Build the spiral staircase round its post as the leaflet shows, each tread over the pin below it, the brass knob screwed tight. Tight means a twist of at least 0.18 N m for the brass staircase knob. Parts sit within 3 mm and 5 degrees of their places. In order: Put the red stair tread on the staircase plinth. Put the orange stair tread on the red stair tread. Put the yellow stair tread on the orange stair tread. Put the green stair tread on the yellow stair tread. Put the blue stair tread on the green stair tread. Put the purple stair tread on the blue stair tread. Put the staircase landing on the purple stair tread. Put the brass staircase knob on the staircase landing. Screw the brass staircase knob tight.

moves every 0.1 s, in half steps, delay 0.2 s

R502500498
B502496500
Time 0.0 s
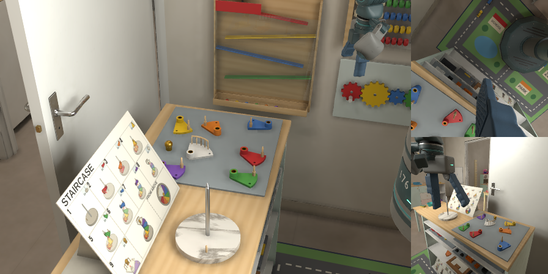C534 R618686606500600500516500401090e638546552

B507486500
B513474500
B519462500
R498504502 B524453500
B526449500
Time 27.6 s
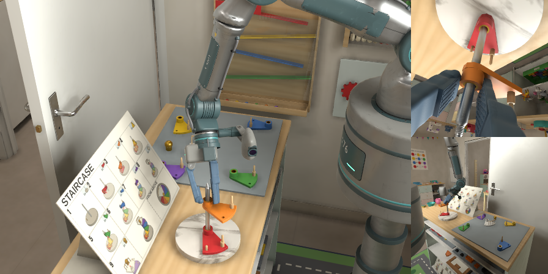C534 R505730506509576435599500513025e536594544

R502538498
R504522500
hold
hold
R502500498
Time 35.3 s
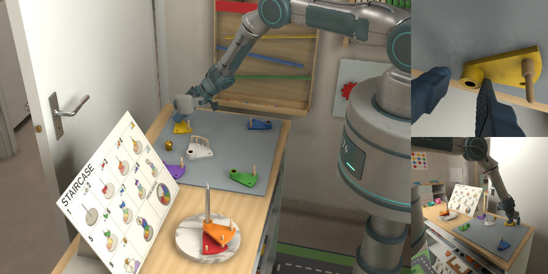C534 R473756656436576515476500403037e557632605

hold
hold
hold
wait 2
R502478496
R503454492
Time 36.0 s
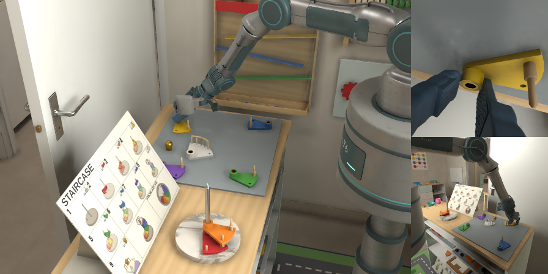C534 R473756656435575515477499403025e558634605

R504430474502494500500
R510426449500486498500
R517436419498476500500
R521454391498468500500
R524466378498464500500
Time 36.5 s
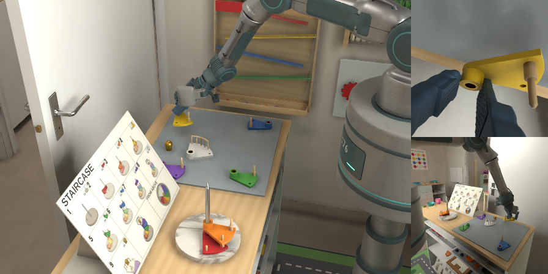C534 R474743651435575513481500402025e557618604

R524468376498464500500
R525470374498464500500
R525470374498464500500
R525468374498462500500
R526468376498462500500
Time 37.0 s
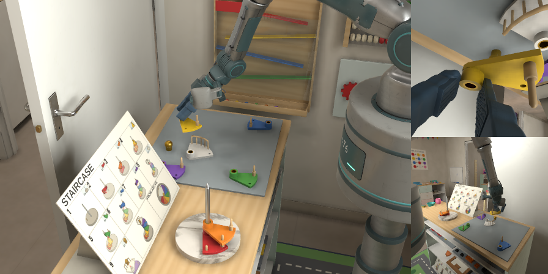C534 R480733620434575493511500401025e556601597

R527470374498462498500
R527470374498464498500
R526470376498464500500
R528468376496462500500
R528470376498462500500
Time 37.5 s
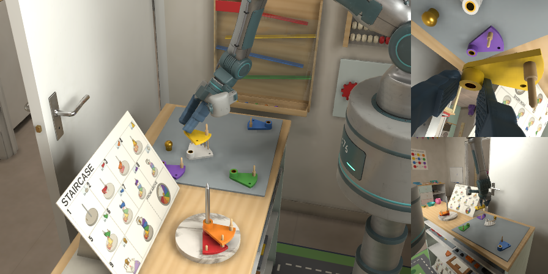C534 R486724587441576472543500410025e553588586

R528470376498464500500
R528470376498464500500
R528470378498462498500
R528470378498462498500
R528468378498464500500
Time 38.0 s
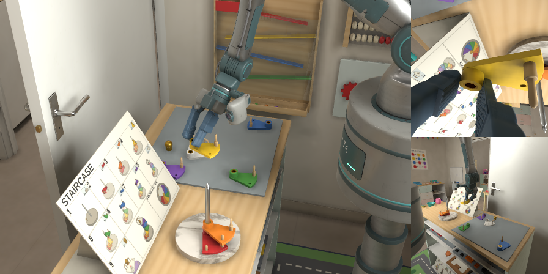C534 R493716554453575454570500428025e551578571

R530470378498464500500
R528470380498464500500
R527472388498466498500
R524476402500470498500
R518490429500478500500
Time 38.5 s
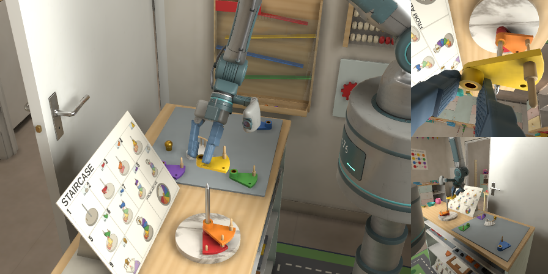C534 R499707522471575441590499455025e550570553

R512504455498486500500
R508506481
R504502494
hold
hold
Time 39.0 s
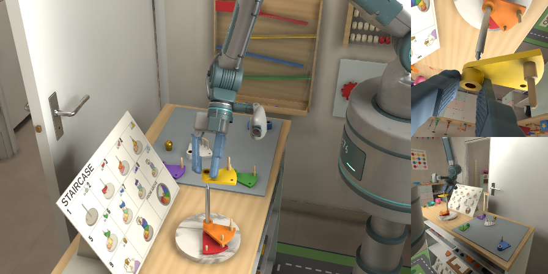C534 R503705505483575437596498472025e549569543

hold
hold
R502502500
hold
R502502500
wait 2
R504512500
R504524502
R504530502
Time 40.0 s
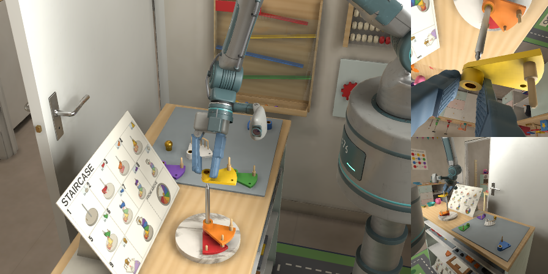C534 R503705505483575436596498472025e549569543

R504528500
R502528498502500502500
R502530498
R502536498
R502544500
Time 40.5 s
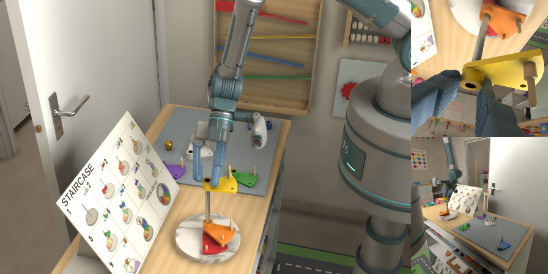C534 R504713505483576437596499472025e545574543

R502550500
R502552500
R502552500
R502550500
R502544500
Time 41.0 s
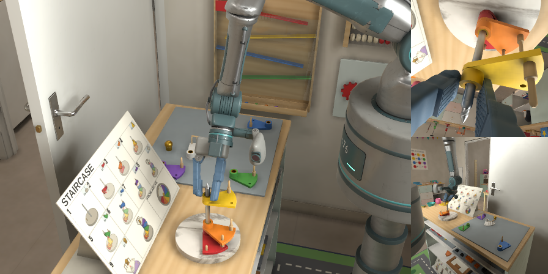C534 R504726505483576437596498472025e540585544

R502536500
R502522500
hold
hold
hold
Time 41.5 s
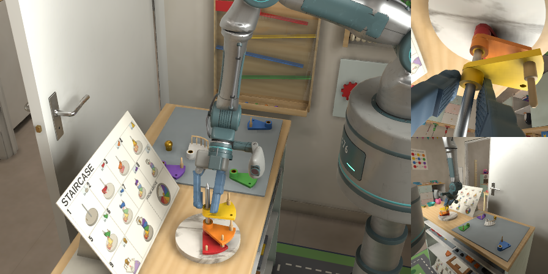C534 R504735505483576437596499472025e536594544

R504506500500500498500
R504512500500498498500
R504514500
R502512500
R502514500
R502518500
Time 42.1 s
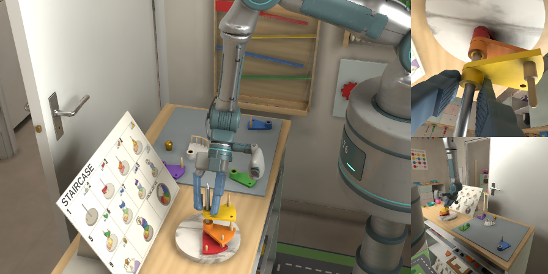C534 R504737505484576437596498473025e535596544

R502522500500502502500
R502522500
R502516500
hold
hold
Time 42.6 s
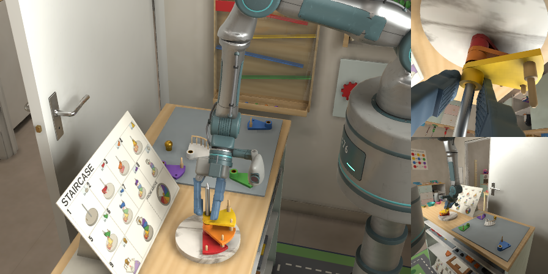C534 R504741505483575437596498472025e534600544

R502502500500500498521
hold
hold
hold
R502502500
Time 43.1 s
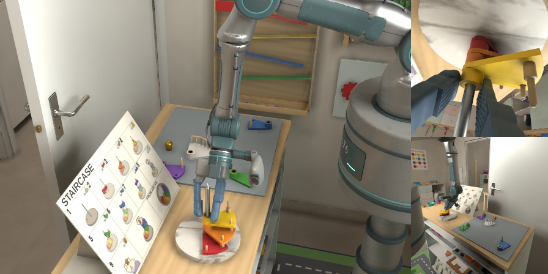C534 R504742505483576437596498472042e533601544

hold
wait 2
R509488513
R516472529
R518454550
R514442567500502500500
